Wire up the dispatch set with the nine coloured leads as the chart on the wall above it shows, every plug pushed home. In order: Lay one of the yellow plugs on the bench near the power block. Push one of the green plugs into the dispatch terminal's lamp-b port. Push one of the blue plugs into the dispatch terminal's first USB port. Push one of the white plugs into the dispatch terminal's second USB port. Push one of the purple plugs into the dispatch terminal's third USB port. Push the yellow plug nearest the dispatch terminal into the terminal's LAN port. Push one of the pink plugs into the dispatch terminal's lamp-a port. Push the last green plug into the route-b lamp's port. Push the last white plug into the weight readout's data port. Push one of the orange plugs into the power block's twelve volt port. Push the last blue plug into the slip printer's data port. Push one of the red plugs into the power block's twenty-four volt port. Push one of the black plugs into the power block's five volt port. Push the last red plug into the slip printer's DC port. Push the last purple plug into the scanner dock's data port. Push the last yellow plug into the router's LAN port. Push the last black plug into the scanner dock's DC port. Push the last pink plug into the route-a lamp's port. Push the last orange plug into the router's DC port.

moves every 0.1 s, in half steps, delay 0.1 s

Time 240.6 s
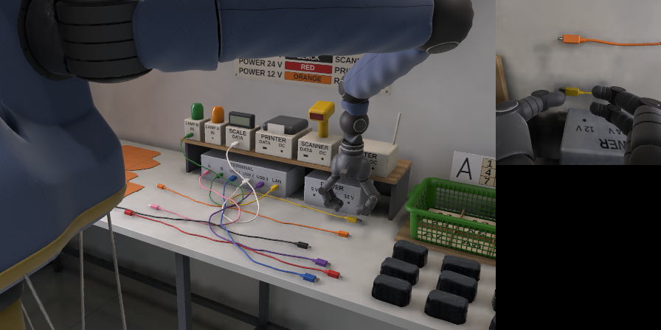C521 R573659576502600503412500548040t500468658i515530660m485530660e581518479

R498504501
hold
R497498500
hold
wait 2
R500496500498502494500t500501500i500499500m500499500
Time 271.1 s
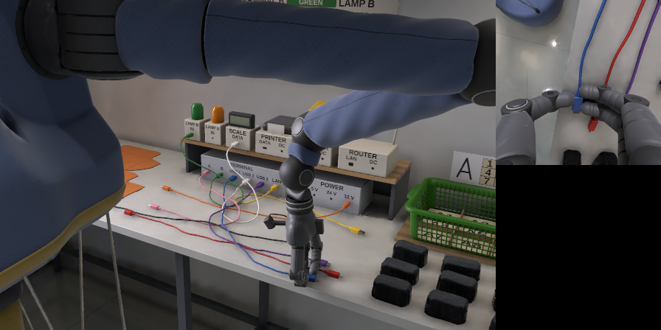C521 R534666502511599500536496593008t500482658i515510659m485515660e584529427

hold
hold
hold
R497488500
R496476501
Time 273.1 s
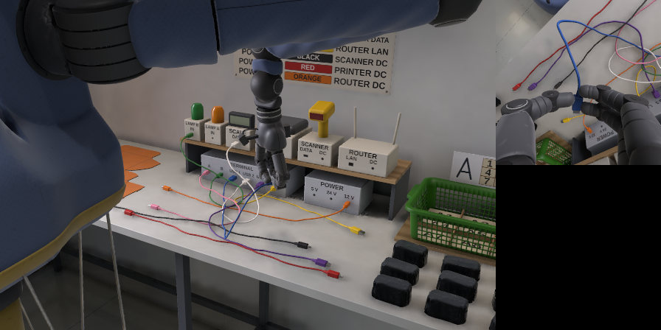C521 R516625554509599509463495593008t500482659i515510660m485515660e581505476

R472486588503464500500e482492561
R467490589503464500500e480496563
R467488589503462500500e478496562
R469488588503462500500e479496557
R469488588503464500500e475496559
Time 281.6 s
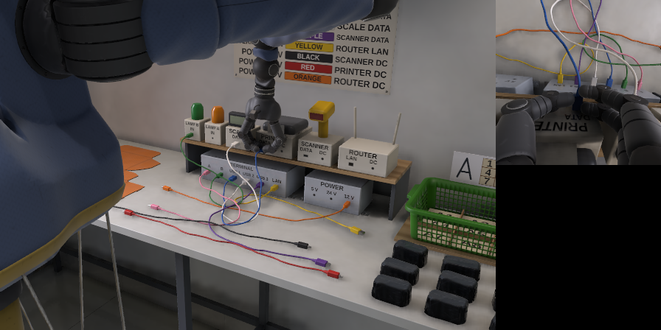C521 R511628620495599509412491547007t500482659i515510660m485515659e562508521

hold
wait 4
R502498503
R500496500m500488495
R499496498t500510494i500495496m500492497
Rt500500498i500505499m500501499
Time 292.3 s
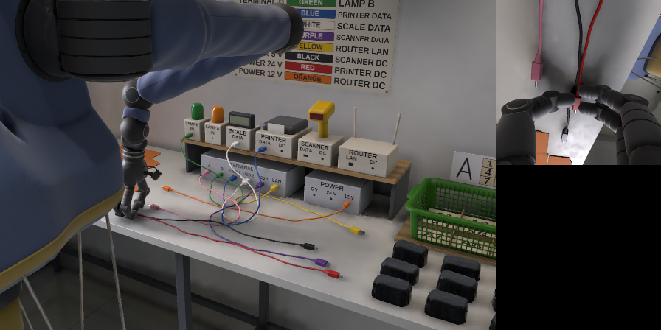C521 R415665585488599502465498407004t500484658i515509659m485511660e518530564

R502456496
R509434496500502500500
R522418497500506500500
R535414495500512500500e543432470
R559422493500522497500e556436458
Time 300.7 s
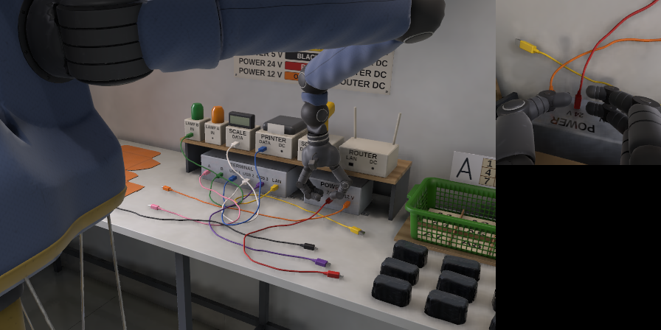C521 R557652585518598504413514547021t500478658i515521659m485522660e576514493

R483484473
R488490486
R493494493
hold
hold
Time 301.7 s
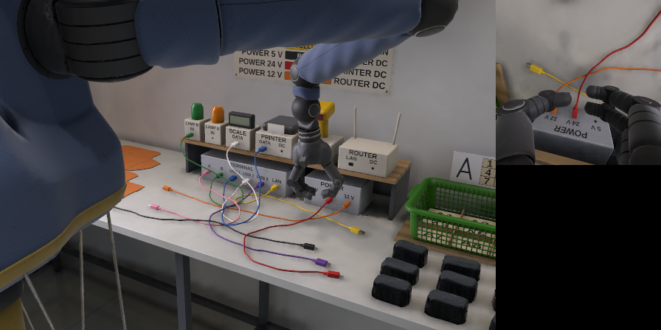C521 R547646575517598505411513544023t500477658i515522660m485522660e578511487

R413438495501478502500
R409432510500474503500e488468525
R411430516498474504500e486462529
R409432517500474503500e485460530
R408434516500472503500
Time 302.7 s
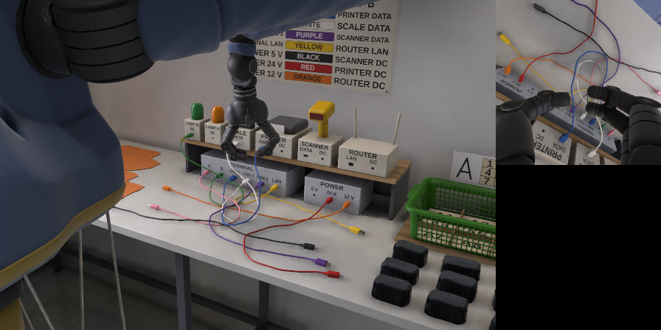C521 R497619581508599512401509494025t500476658i515523660m485523660e567495508

R391510518501468504500e462514568
R392518517499468506500e459520570
R392526517499468506500e460522568
R394528516501468504500
R394530516500468503500
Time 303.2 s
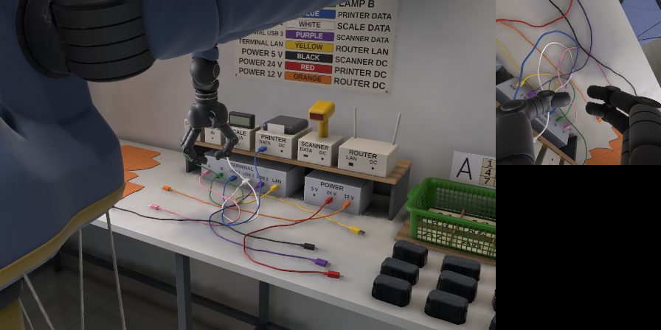C521 R468625586501599513407506464025t500476658i515523660m485523660e554499529

R395530518498468504500
R393530519499468506500e442528567
R395530518501468504500
R395528518500468503500
R394530516498468504500
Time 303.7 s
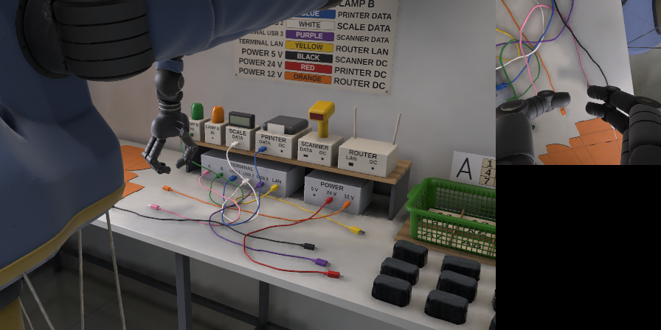C521 R440634591495599510421503438025t500476658i515523660m485523660e536506549

R393530519498468504500e434532559
R395530518500468503500e425530557
R395530518500468503500e421528555
R395532515498468504500e422534550
R398534518498470504500e425536546
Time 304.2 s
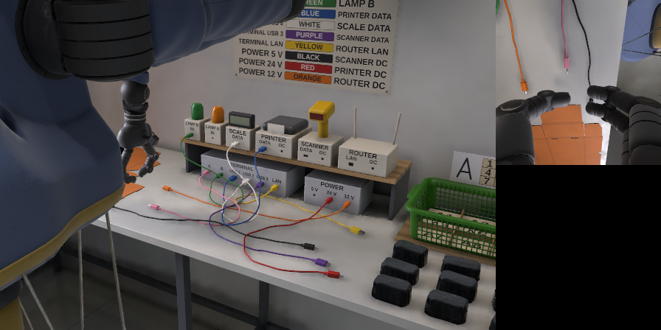C521 R411643596490599505444499417025t500476658i515523660m485523660e514514566

R407542514500472503500e426542540
R429550511500478503500e440542530
R455558505501486502500
R478548503
R490534500
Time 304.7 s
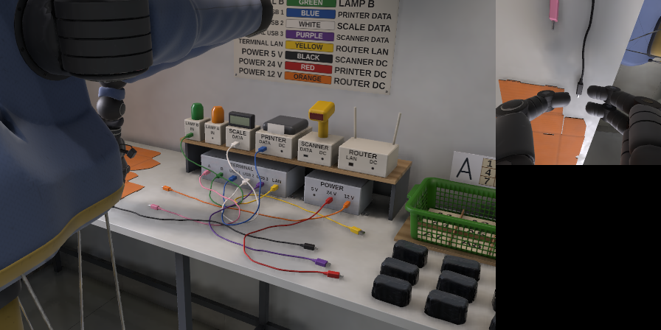C521 R395657599489599502459497409025t500476658i515523660m485523660e499524573

R497516500500500500500
R499508498
hold
hold
hold
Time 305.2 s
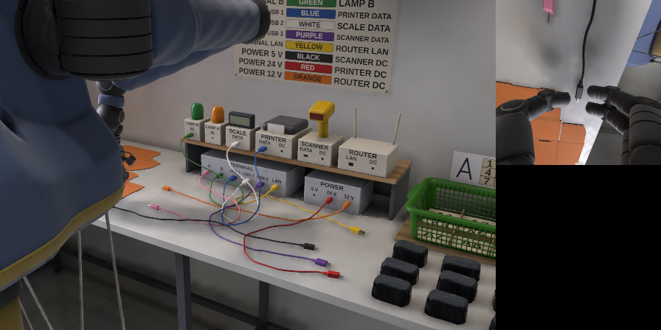C521 R395659599488599502459497409025t500476658i515523660m485523660e499526574

R500504497501494502500
R503512493501488502500
R504520492502490499500
R501524494502492499500
R498522497
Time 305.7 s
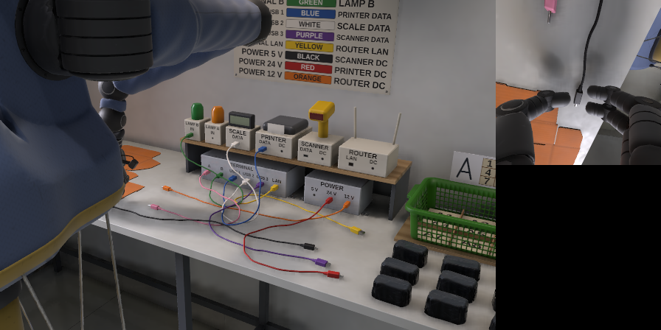C521 R396663598488599502466498406025t500476658i515523660m485523660e499529573

R499518498
R499512498
R498506497
R497504500i500500501
Ri500501502
hold
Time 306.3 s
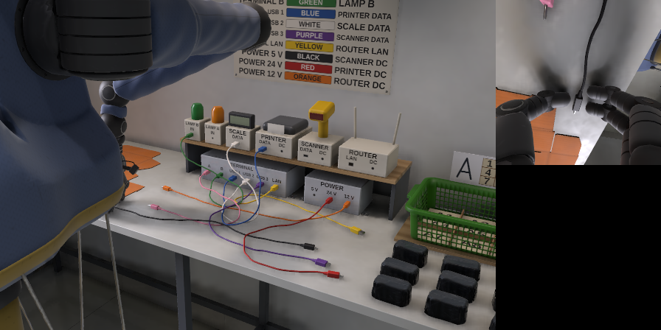C521 R396666598488599502466498406024t500476658i515522658m485523660e499531573

Rt500499501i500501503
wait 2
R497502500i500501503
R496502501t500504501i500498503m500496500
Rt500505500i500496501m500495500
Ri500496501m500495500
R497502500t500504500i500496501m500495500
Ri500496501m500495500
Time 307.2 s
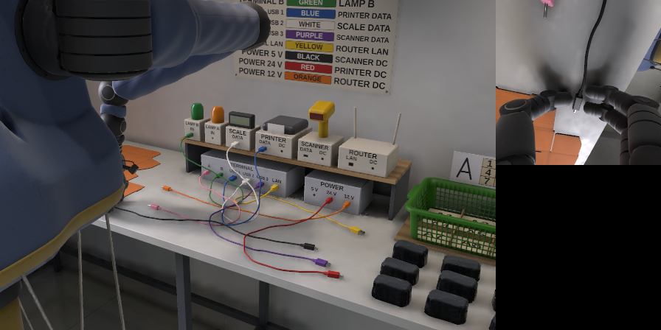C521 R396666598488599502466498406016t500480659i515519659m485518660e499531574

Rt500503500i500496501m500495500
Rt500503500i500496501m500495500
Rt500504500i500496501m500495500
Rt500498500i500500501m500500499
Rt500504497i500497499m500495497
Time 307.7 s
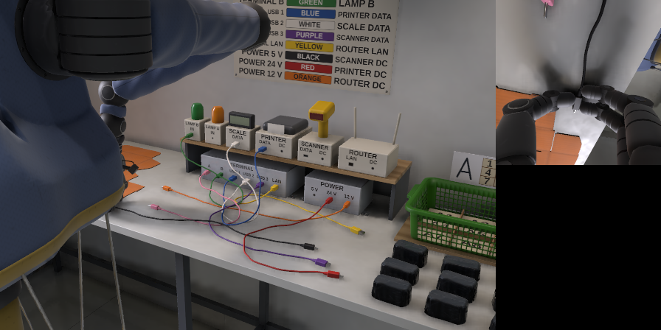C521 R396666598488599502466498406008t500483659i515514659m485513661e499531573

Rt500510494i500493497m500491495
Rt500514492i500490495m500488494
hold
hold
Ri500491496
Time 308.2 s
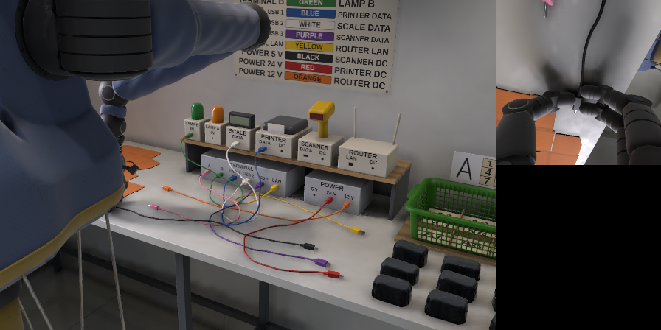C521 R396666598488599503466498406005t500484658i515512658m485512660e499531573

hold
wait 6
R499490498e500492500
R500476497e506484498
R502456496500502500500e512468496
R508438494
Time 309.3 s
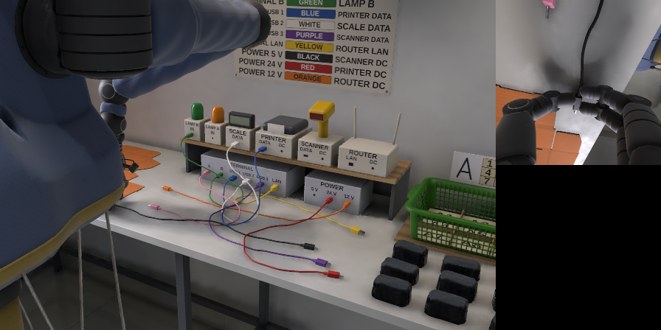C521 R396663598488599503466498406005t500484658i515512658m485512660e500527573

R518418495500506500500
R534412493500512500500
R559420493502520499500
R580436488500526497500e572450459
R590444488500530497500e579456452
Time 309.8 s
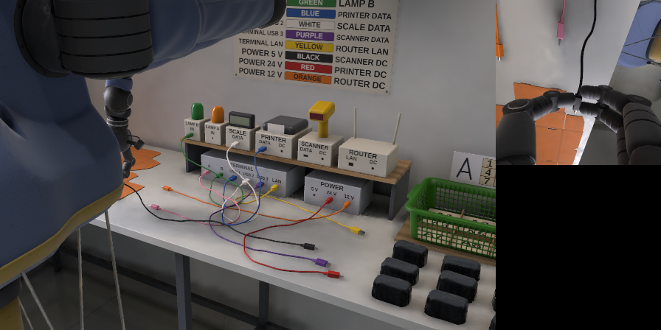C521 R407643596488599506455500411005t500484658i515512658m485512660e514512566

R591446490500532497500e578460448
R590448488500532497500e576464444
R591446487500532497500e575464440
R591446487500532497500e573464437
R592450489502534496500e567462436
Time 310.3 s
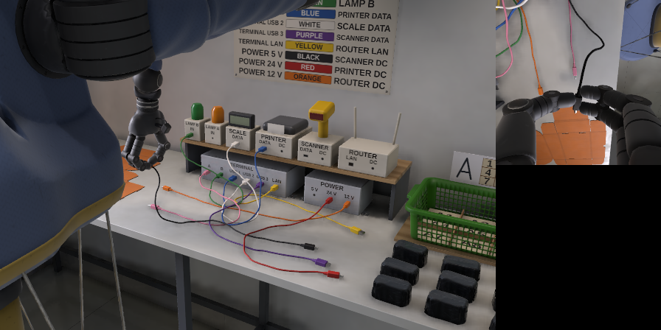C521 R432628593492599510431501428005t500484658i515512658m485512660e535501550

R592458489502534496500e560468436
R597460488499534496500e560472433
R598470487499534496500e558480433
R601478487501536494500
R603488486501536494500
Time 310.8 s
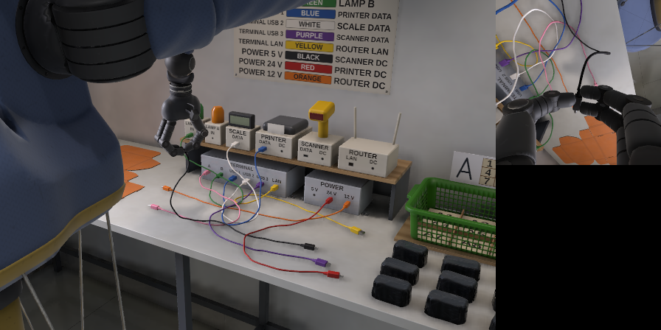C521 R459619590498599513411504454005t500484658i515512658m485512660e551494532

R603492486499536496500
R601498487499536496500e549500434
R601502487501536494500e541502440
R601504487501536494500e541504437
R601504487499536496500
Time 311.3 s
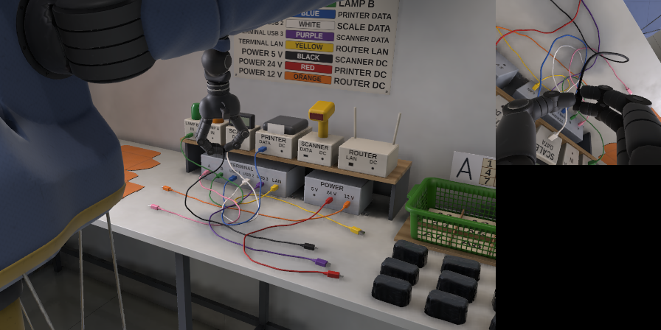C521 R488618587506599513401507486005t500484658i515512658m485512660e564495514

R601504487499536496500
R600512489501536494500
R594532488500534493500e524522461
R584552490498530494500e517530476
R572570491499526496500e515544482
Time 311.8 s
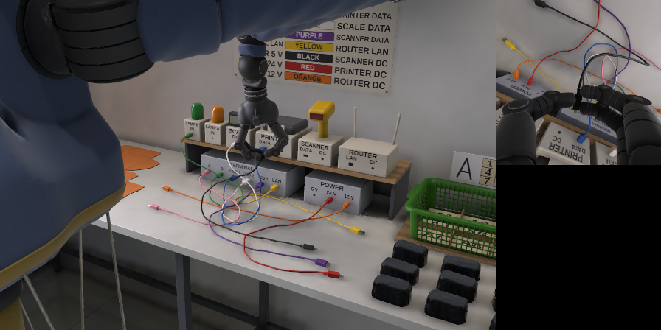C521 R516624584512599509402510519005t500484658i515512658m485512660e571500501

R565578491499524496500e514550485
R565580491500522497500e511548488
R564580494500522497500
R558572506500518497500
R551562520500514497500
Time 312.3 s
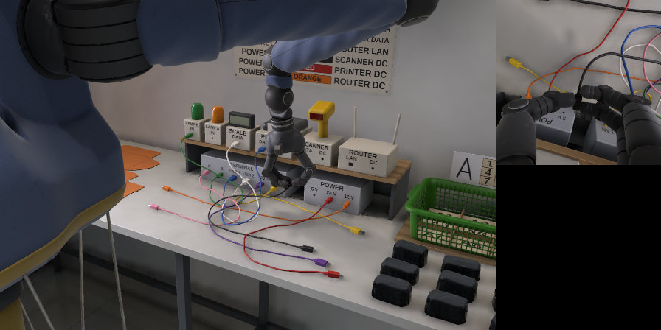C521 R535645582516599505409513540005t500484658i515512658m485512660e574512499

R543552533500508497500
R532538539
R520522532
R511512522502500499500e493508515
R504504512
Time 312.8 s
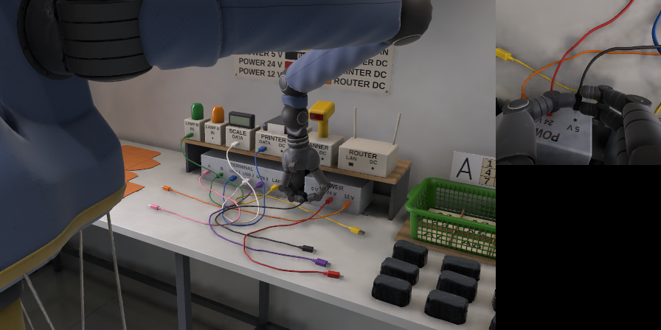C521 R545657590517599503411514544005t500484658i515512658m485512660e572518504

R500498507
R500496503502500499500
hold
R497498500
hold
hold
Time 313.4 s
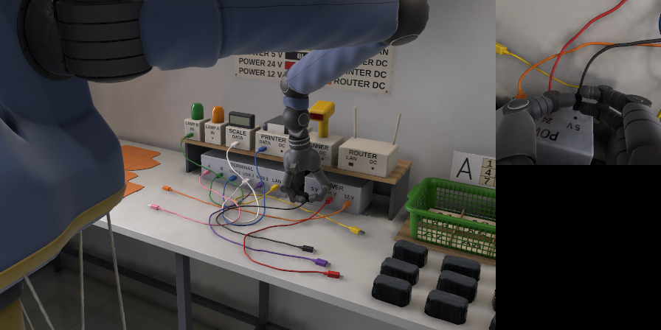C521 R545658592517598504412514545005t500484658i515512658m485512660e571518505

hold
R501496504500498500500
R502496510
R504496512500496500500
R505498511499496498500
R504500509
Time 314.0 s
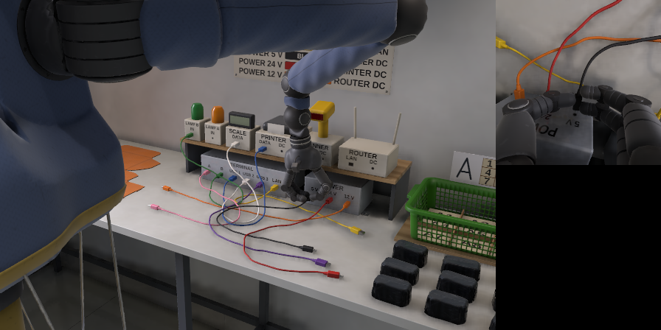C521 R547658594517598504411514543005t500484658i515512658m485512660e571518507

R500502507
R501502504
R501502504
R501500504
R501498504
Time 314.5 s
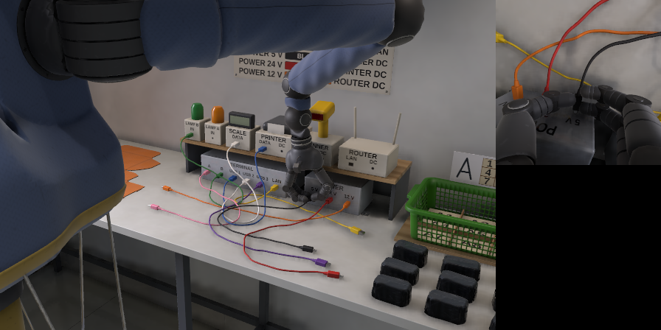C521 R548659596518598504411514542005t500484658i515512659m485512660e570519508

R501498504
R501498504
hold
hold
hold
hold
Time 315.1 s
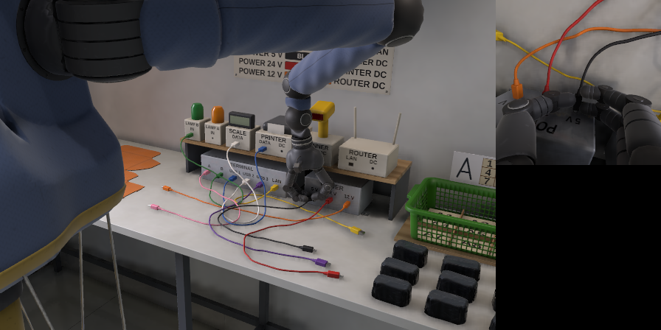C521 R548659596518598504411514542005t500484658i515512659m485512660e570519508

hold
R504498509
R506498515
R507496517
R506498515
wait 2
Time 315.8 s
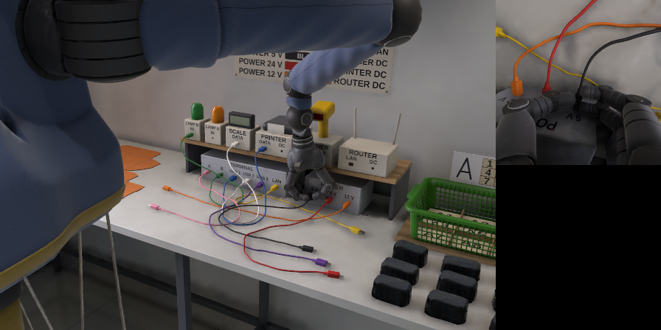C521 R549659598518598504411514542005t500484658i515512658m485512659e569519509

R504498509
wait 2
R501496504
R498496501t500513492
R497496500t500509495i500495498m500493496
Rt500500499i500503500m500502499
Rt500494501i500508501m500508500
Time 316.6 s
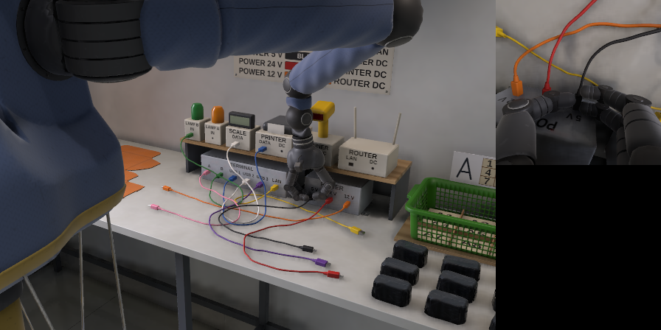C521 R549659598518598504410514542006t500484658i515512658m485512660e570519508

Rt500493501i500509501m500509500
Rt500493501i500508502m500508501
Rt500497500i500503501m500507501
Rt500500499
R497494500t500501500m500504501
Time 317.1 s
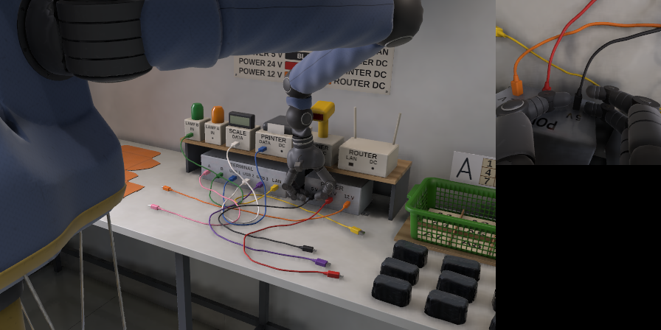C521 R549659598518598504411514542022t500477659i515521660m485522659e570519508

R493480493m500502501
R486466480m500501501e507480485
R477460464m500498500
R471464455m500497500
R473476458
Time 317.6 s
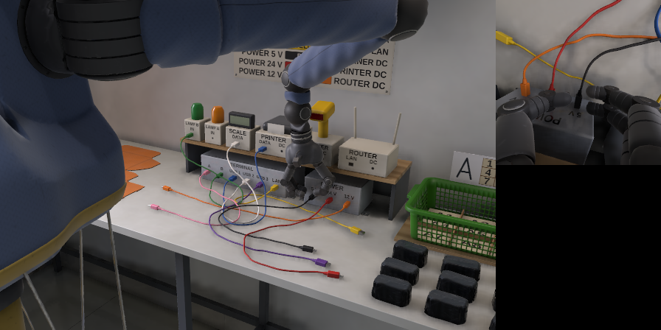C521 R545652593518598504411514542022t500478659i515521660m485523660e572514503

R483484473
R490492485
R493494493
hold
hold
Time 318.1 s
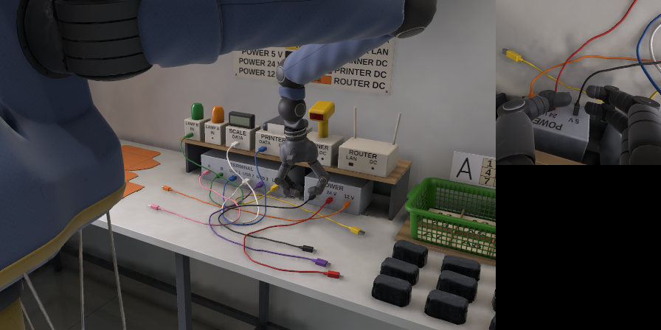C521 R542650587518598504411514542021t500478659i515521660m485521660e573514501

hold
R488494479500502500500
R479492456500504500500t500498500i500502500m500501500e510500476
R480492436501514502500e517500458
R486492424502524503500e521502446
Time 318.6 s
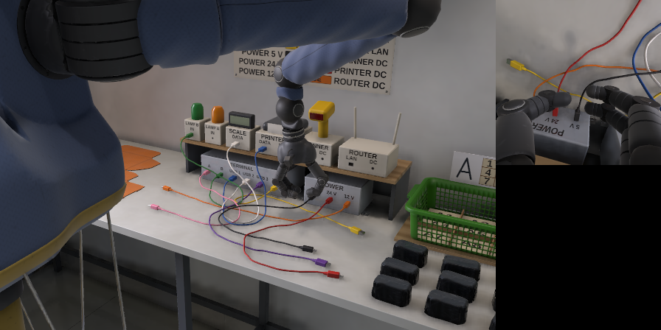C521 R539649579517598503413514547023t500476659i515522660m485522660e575513496

R496494425502532503500m500501500
R502498430502536503500
R506496435502536503500
R507496434502536503500
R507496434502538503500e517506437
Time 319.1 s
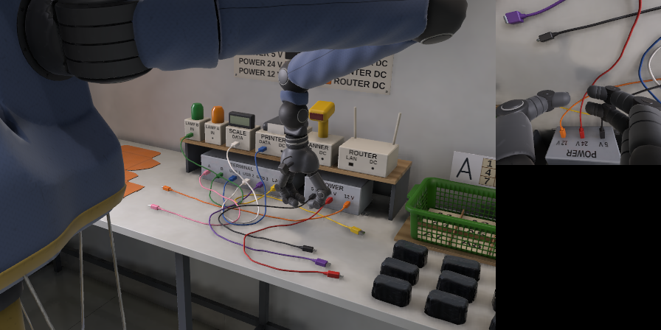C521 R540649560515599502432509573025t500476659i515523660m485523660e581515479

R506496432501536502500e515504438
R506496432501536502500e512506438
R506498432502536503500e512512430
R507496434504536502500e511512426
R507494434503536500500e509508430
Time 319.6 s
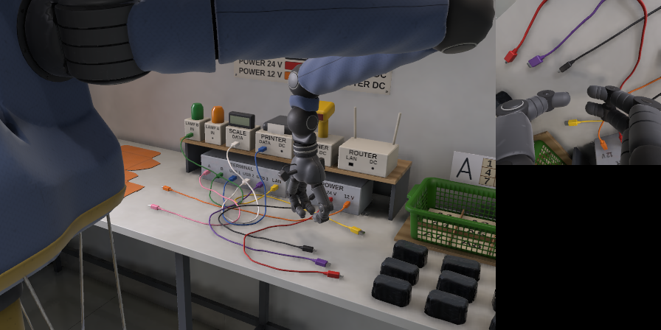C521 R543648542513599500460505592025t500476659i515523660m485523660e584516461

R506498432503536500500e507512429
R507498434503538500500e505508423
R506498432503538500500
R507494434503536500500
R506494435504536499500
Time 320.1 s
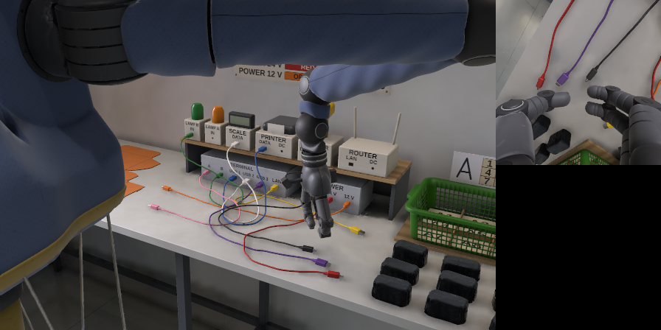C521 R545648524512599499494502600025t500476659i515523660m485523660e585519441

R506498432504536499500
R506500432503536498500
R506506435502534499500e492508430
R505526448502528499500
R501546463502520499500
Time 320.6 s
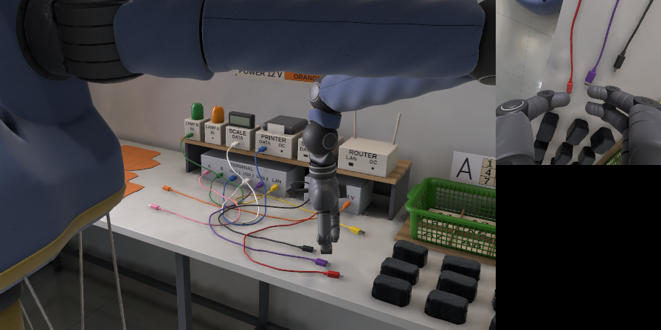C521 R548651507512599499526498597025t500476659i515523660m485523660e584521422

R501546480502512499500
R500530493
R498516497
R496506498
hold
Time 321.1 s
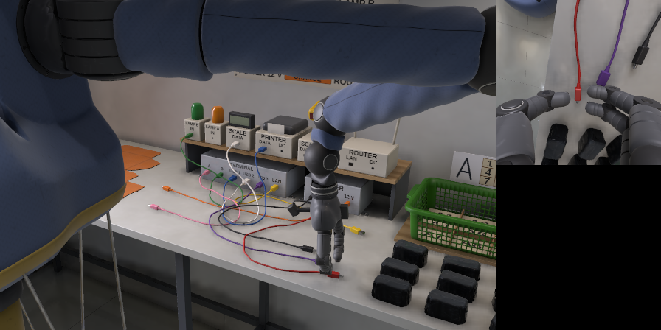C521 R548659504512599498531498595025t500476659i515523660m485523660e584524422

hold
hold
R491500501502494499500
R485502503503490498500
R482504503506486498500
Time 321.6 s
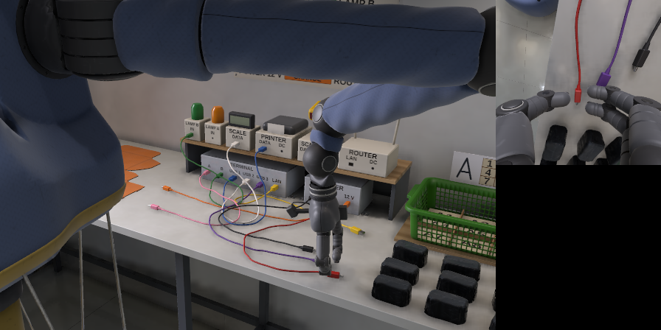C521 R547660505513599500527496596025t500476659i515523660m485523660e584525422

R482504503506486498500e496516476
R484504502506486498500
R484506502506486498500
R487510502506490498500
R490518500502494499500
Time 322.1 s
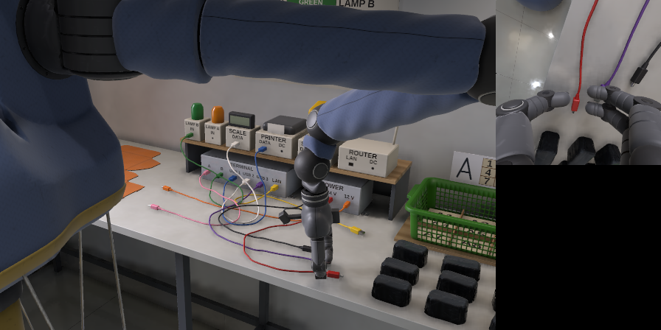C521 R543662506514599507515491598025t500476659i515523660m485523660e583527419

R494520499
R500516500
R509508496
R516502491
R519502492
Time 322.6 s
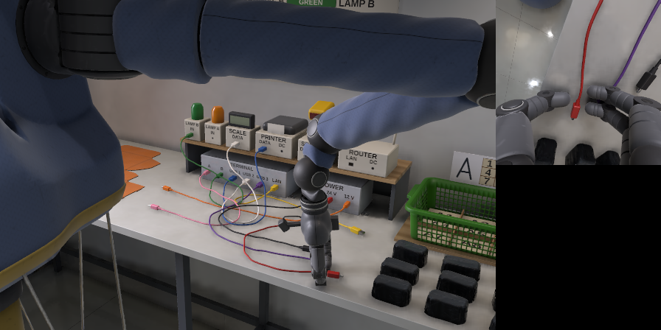C521 R545666505514599507514491599024t500476658i515522660m485522660e583528418

R515502494
R511500495
R508500497
Ri500501501
hold
